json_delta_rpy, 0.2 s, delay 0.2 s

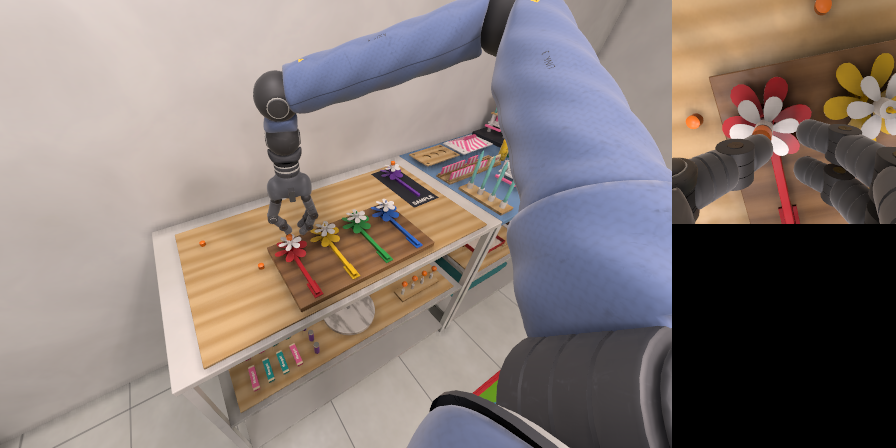R 705 -214 132, 0 0 -100, -20 -98 0, 16, tips 0 -20 177, 15 19 178, -15 19 178. Base. Head -28 41. Camera 131 -45 659, 66 -35 -66, -47 -89 0

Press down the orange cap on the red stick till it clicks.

{"arm": {"position": {"x": -0.6, "y": 0.3, "z": -5.3}}}
